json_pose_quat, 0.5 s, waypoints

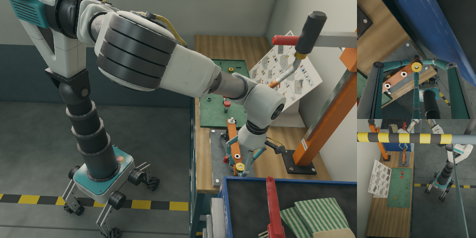R 65 -705 897, 0 0 -100, -78 63 0, 41, tips 0 -27 199, 23 14 200, -24 14 200. Base. Camera -421 -735 1583, 60 34 -72, 51 -86 2
{"arm": {"position": [0.065, -0.705, 0.897], "rotation": [0.001, -0.431, 0.903, 0.002], "gripper": 0.041, "thumb": [0.000, -0.027, 0.199], "index": [0.023, 0.014, 0.200], "middle": [-0.024, 0.014, 0.200]}, "base": [0.000, 0.000, 0.000]}

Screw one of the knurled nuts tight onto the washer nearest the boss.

{"arm": {"rotation": [0.002, -0.403, 0.915, 0.003], "gripper": 0.013, "thumb": [0.000, -0.017, 0.199], "index": [0.015, 0.008, 0.200], "middle": [-0.014, 0.008, 0.200]}}
